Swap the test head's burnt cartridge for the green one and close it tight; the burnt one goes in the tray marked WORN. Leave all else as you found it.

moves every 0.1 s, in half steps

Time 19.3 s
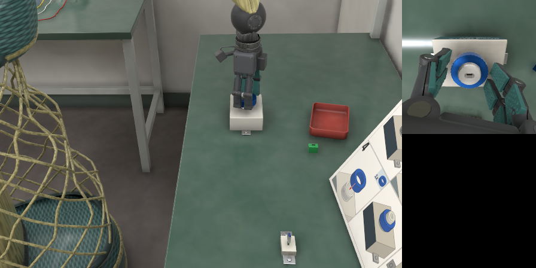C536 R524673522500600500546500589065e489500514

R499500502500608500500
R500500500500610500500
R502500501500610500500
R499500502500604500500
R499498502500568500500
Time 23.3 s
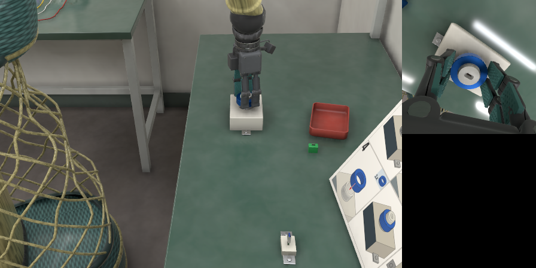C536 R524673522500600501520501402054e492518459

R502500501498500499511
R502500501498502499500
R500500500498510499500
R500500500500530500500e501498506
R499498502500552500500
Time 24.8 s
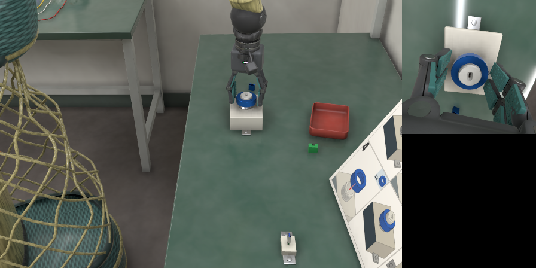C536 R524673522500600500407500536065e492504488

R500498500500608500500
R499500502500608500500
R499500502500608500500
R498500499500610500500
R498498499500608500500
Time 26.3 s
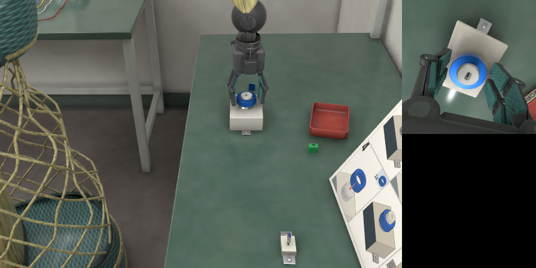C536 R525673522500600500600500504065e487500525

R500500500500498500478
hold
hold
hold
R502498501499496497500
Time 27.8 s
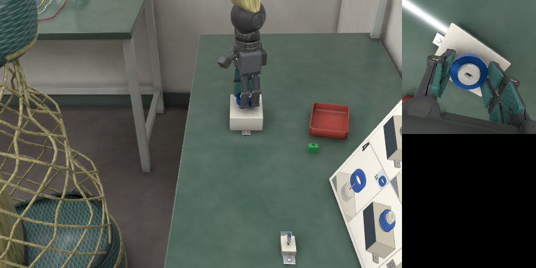C536 R524673522500600500471500596053e490500506

R501498498500396500500e507508440
R502498501502394501500
R503498499502392501500
R501498498500392500500
R503498499500394500500
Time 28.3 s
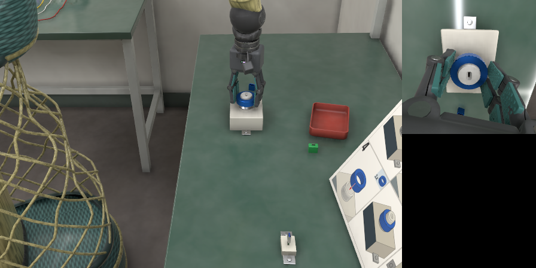C536 R524673522500600500403500526053e492503490

R502498501499394502500
R502498501499394502500
R502498501501392503500e502534417
R500498500501394503500
R501498498501394503500
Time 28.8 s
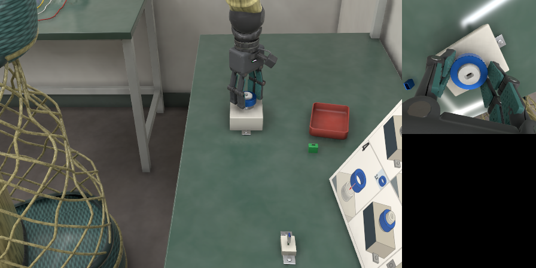C536 R524673522501600500420501439053e492510473

R502498501499396502500e499534437
R502498501499394502500
R502498501499394502500
R500498500499396502500e497524464
R500496500499430502500
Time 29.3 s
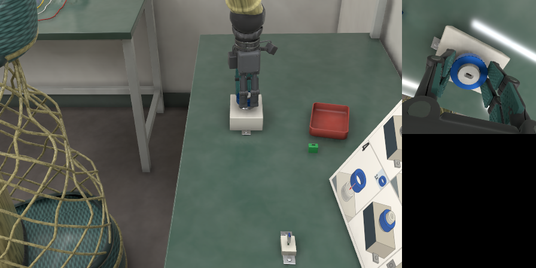C536 R524673522500600500514500401053e492517459

R500492500500472500500
R500492500
hold
hold
R499498502
hold
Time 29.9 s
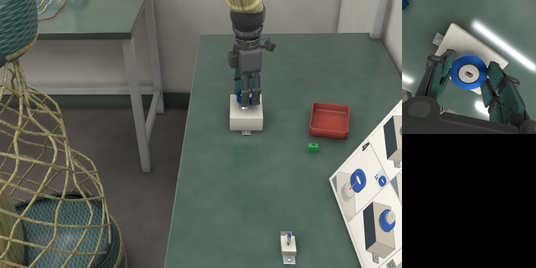C536 R524671522500600500520500402053e491517458

hold
hold
R498498503
hold
hold
hold
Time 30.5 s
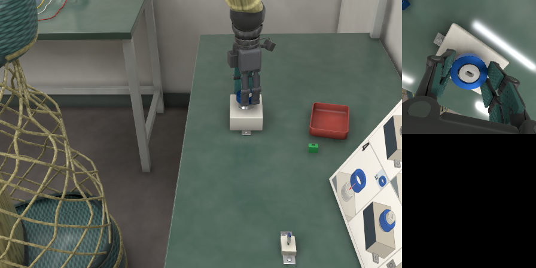C536 R524671522500600500520500402053e491517458

R500478500
R498456496500502500500e484476477
R487446477500518500500e472462462
R474452452500536500500e465458452
R464472428500546500500e463466447
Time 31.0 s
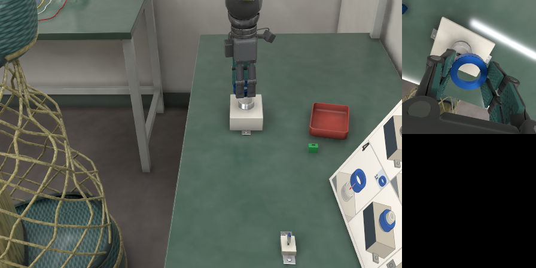C536 R520660515501600501502501400053e485509451

R458496412499552502500e465474445
R455510402499554502500e465482445
R456518408499554502500e468490450
R464542428498554499500e491508474
R476568453497550501500e517528507
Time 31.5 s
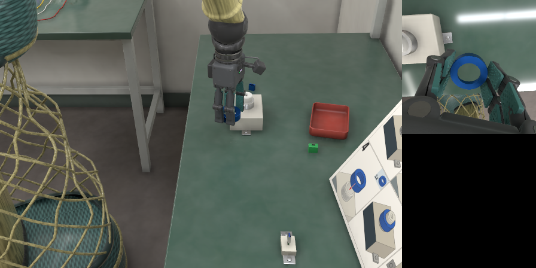C536 R509667492500600500453501412053e478506437

R488578478499544502500e533540527
R499574494500538500500e535544531
R500562500499524497500e532542528
R497548501501510498500e523536520
R499532502e514524514
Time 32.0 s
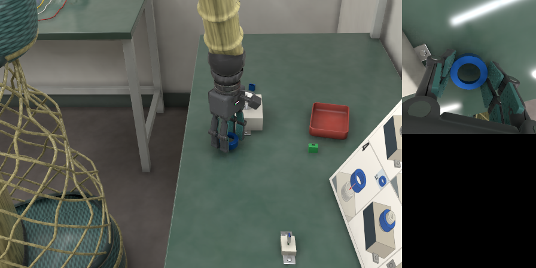C536 R509685490500600500433500426053e486517444

R499522502e511518512
R499512502e505508503
Re502504501
hold
hold
hold
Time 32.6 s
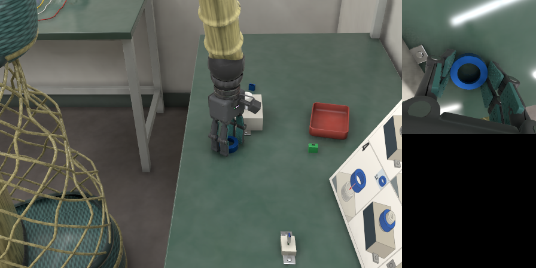C536 R509687491500600500433500426053e487519446

hold
R500500500500500500515
hold
hold
hold
R499488502
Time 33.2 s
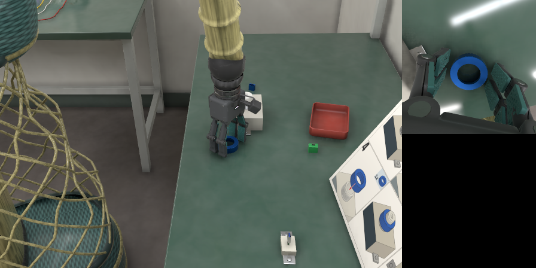C536 R509687490500600501433500426068e487519446

R499470502
R499448502498506499500e477464480
R497430501498518499500
R503420509500532500478
R513420531500548500500
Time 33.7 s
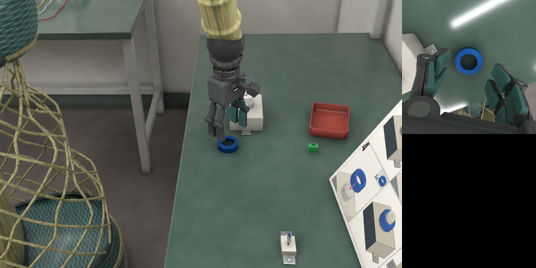C536 R509672491501600500424501435066e481508441

R527438554499558502500e497462527
R537468578499560502500e520484557
R542490585500558500500e533498577
R543498587500556500500
R538502576500550500500
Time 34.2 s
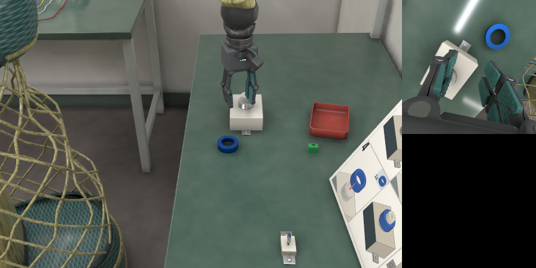C536 R519664510500600499401500484046e485503457

R530506566501542498500
R523514549501532498500
R515526532501518498500
R507532514501506498500
R501528503e511524505
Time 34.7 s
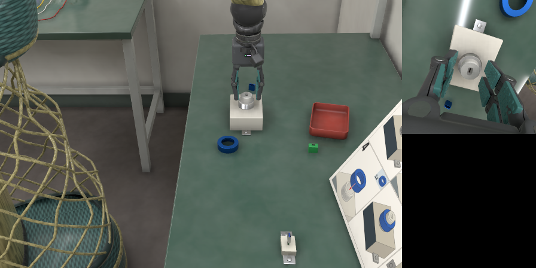C536 R524669522500600499400500510046e491507471

R500516500500500500474e506514499
R500506500
hold
hold
hold
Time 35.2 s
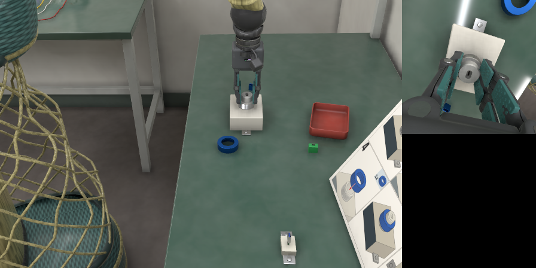C536 R524671522500600499400500510030e492509471

hold
R501500498501500498500
hold
hold
hold
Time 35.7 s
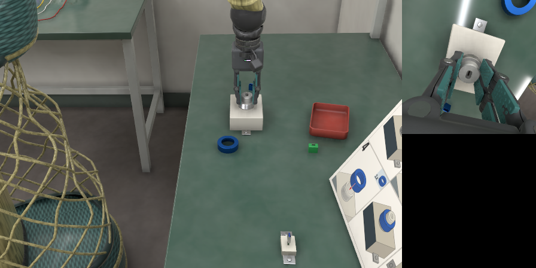C536 R524672522500600500400500510030e492509471

hold
R502478501
R499458504
R491452525
R477460549e492470523
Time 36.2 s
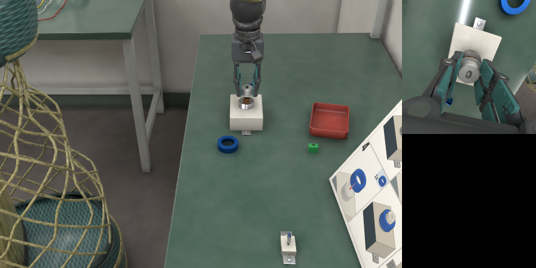C536 R524666523500600500400500510030e490504471

R469478575
R462496593
R459508598
R461514594e509506588
R469536575
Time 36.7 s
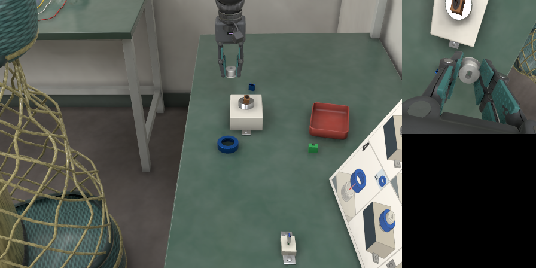C536 R514664547500600499400500510030e491501492

R478562550
R489572527
R496570509
R499558502e515544524
R498546499
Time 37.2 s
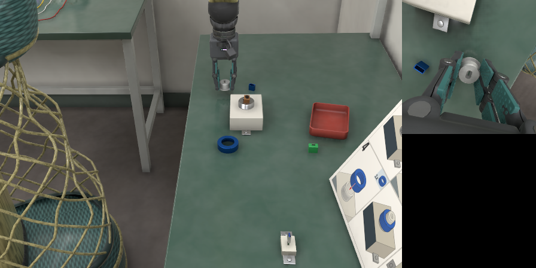C536 R511681555500600500400500510030e496514507

R501534498
R500522500
R500510500
hold
hold
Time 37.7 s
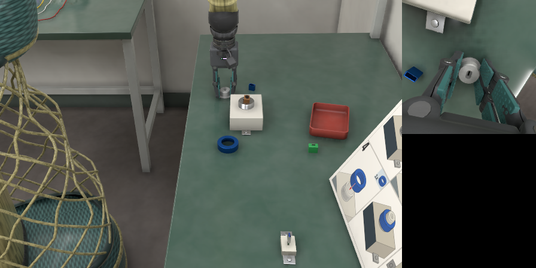C536 R511686554500600500400500510030e497518510

hold
R499500502500500500515
hold
hold
R500500500
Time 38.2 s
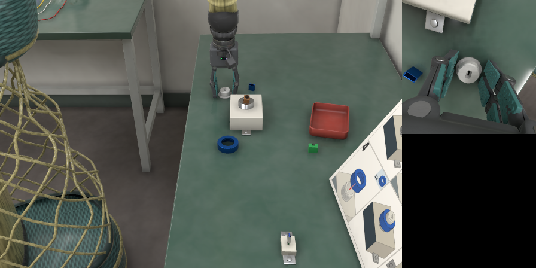C536 R511687554500600500400500510046e497518510

R500496500
R500480500
R500458500
R500434500500500500503
R503420492e483444450
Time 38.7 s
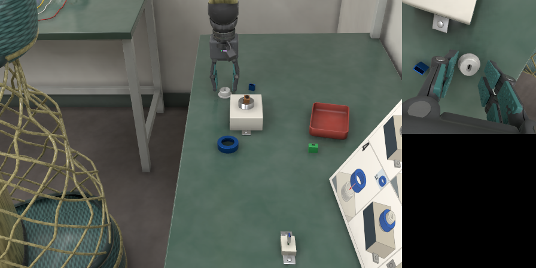C536 R511680554500600500400500510046e495511506

R512424467e482450426
R523438441e484462408
R532464423e489484404
R535488415e495500410
R532500420e496508423
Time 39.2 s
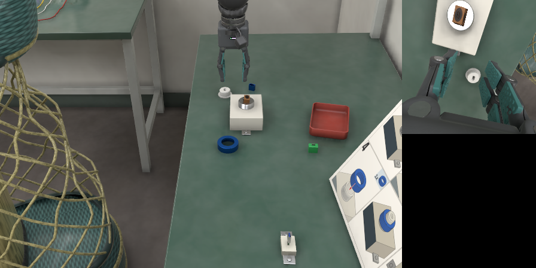C536 R517665538500600500400500510049e491503484

R528500432e496508435
R523500443e494508448
R519500453e494506458
R513500466
R510498478
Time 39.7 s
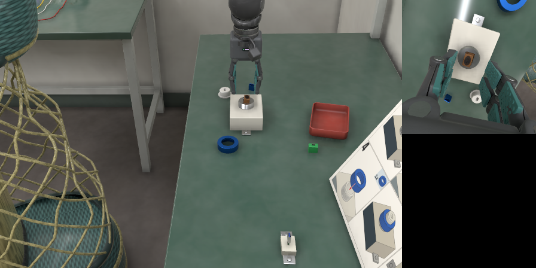C536 R524665524500600500400500510049e490505470

R505498489
hold
hold
hold
R500518500500500500481
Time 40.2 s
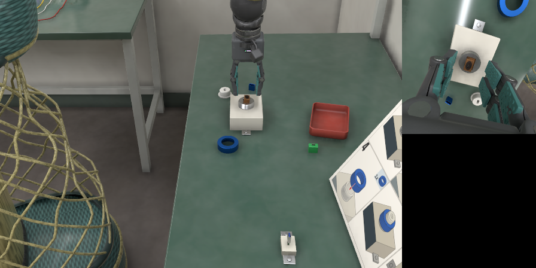C536 R524665522500600500400500510049e489505468

R500534500
R500536500
R500526500
R499512502
hold
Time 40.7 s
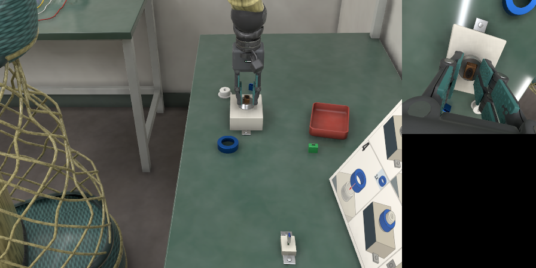C536 R524672522500600500400500510030e492509472

hold
R500500500500500500470
hold
hold
hold
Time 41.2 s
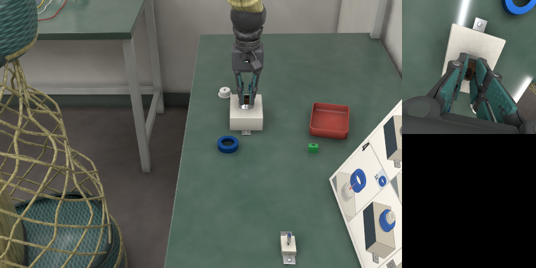C536 R524672522500600500400500510015e492510472

hold
hold
R500478500498496499500
R504456501498494499500e485476476
R519440496500492500500e480476458
R536438490500490500500e480484451
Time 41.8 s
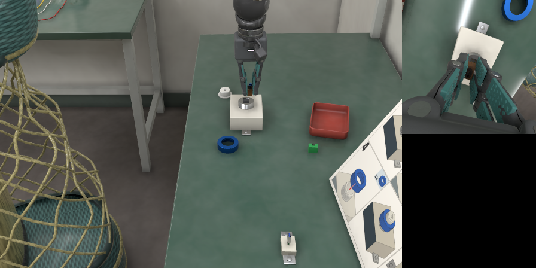C536 R526664522500600500400500506014e489505467

R564454487500488500500
R589478482499488502500
R599496482499486502500
R603498482500486500500e513550480
R600498480501488498500e516554487
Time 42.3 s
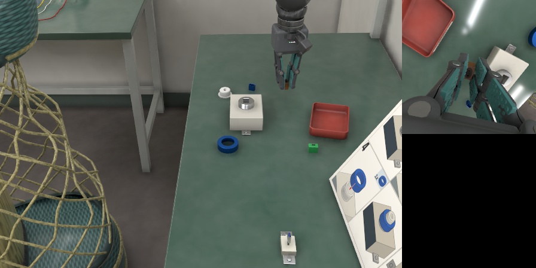C536 R552658516499600499400499492014e490514458

R601498478501486498500e516552494
R597500481501486498500e517550504
R593504483499488497500e517548511
R579510486499490497500e519548518
R565518488499490497500e517546518
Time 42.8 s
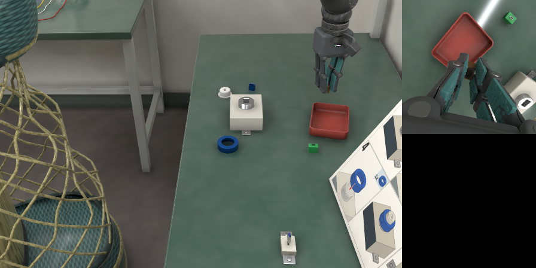C536 R576659511499600500402499481014e495528459

R543530493499492497500
R523538498499494497500
R509534501499494497500
R502526501
R499512502
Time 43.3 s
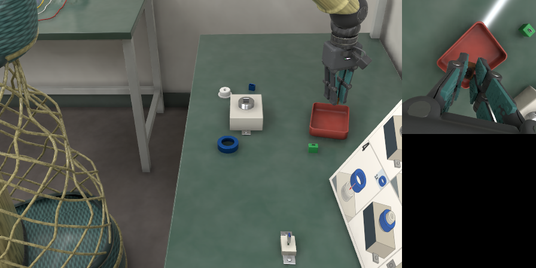C536 R581668510500600499403500476014e498537463

hold
hold
R496516499
R493534500
R493546500
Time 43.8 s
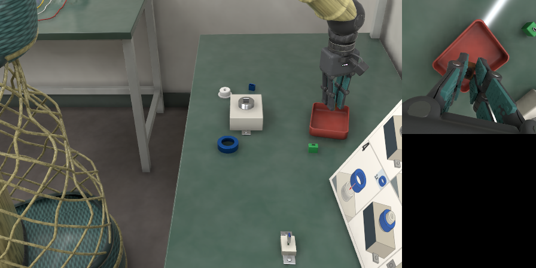C536 R580672510500600499403500476014e498539464

R496546499
R497542501
R499534502e503530499
R499526502e501524498
R498518499e501516498
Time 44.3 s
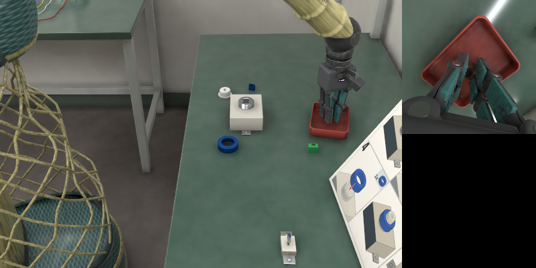C536 R580683509500600499403500476014e500547465

R499508502e502508504
R499502502502500501500e501502503
hold
hold
R498500499500500500518
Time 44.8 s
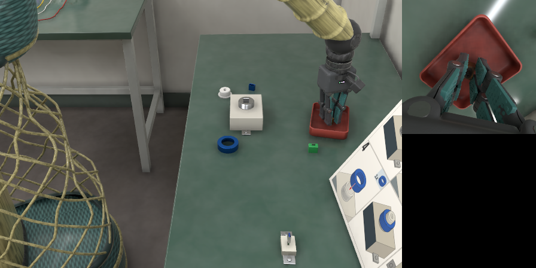C536 R580684509500600500403500476015e500548466

hold
R499498502
hold
R499494502498498499500
R500478500498488499500
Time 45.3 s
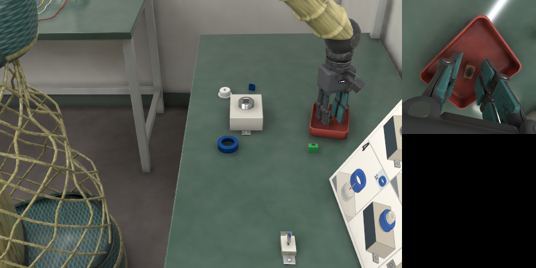C536 R580683510500600500403500474033e500547466

R500458500500478500500
R497436501500468500500
R497420498500458500533
R491412484499450502500e478456450
R479416469499446502500
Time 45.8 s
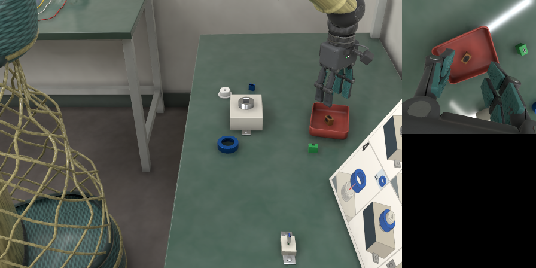C536 R579664507500600500420500441066e496537458

R466444443501446503500
R455472424501446503500
R450494416499448502500
R452504420500450500500
R460520435499456502500
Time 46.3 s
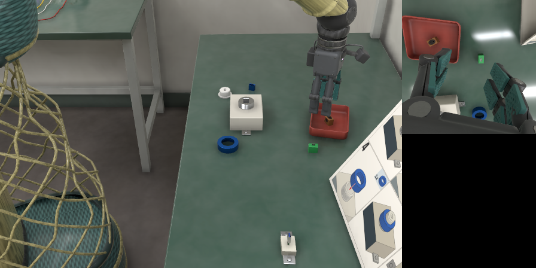C536 R568659489501600500454500411066e486531436

R470532451499462502500e479526452
R483542472499468502500e494532477
R492544487502474501500
R497536498500480500500
R497526501500486500500
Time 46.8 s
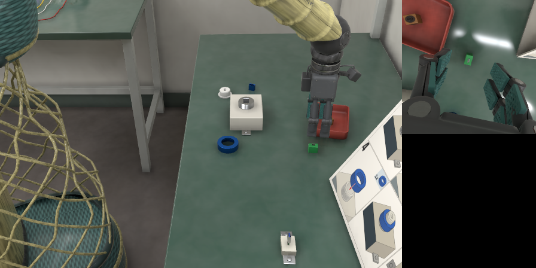C536 R564670482500600500482500402066e484537430

R499510502500494500500
hold
hold
R497522501500500500467
R496544502
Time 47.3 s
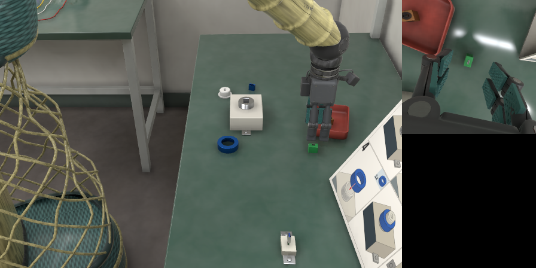C536 R563674482500600500484500401052e485539431

R496552502
R497548501
R498538499e507526507
R497526501e503520502
R499512502
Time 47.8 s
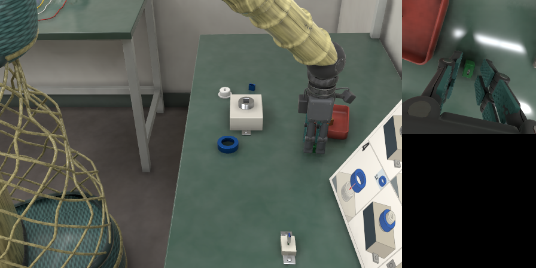C536 R563685481499600500484500401033e487546434

R499502502
hold
R499498502500500500467
hold
hold
